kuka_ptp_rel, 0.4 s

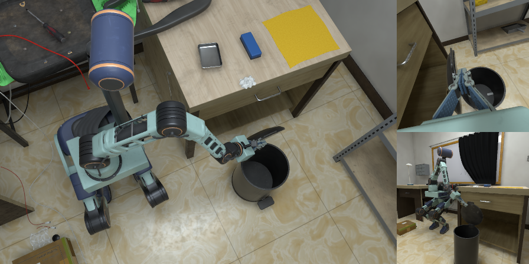R joints -72 46 -6 109 -39 -34 -156, 207 655 580, -1 81 -59, 100 1 0, 0. Torso joints 41. Camera 508 117 2010, -31 20 -93, 43 90 5

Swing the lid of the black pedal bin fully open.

PTP_REL {A1 -10.04, A2 -1.26, A3 -5.65, A4 3.08, A5 5.95, A6 -0.69, A7 1.20}
SET_torso({t1 1.6})
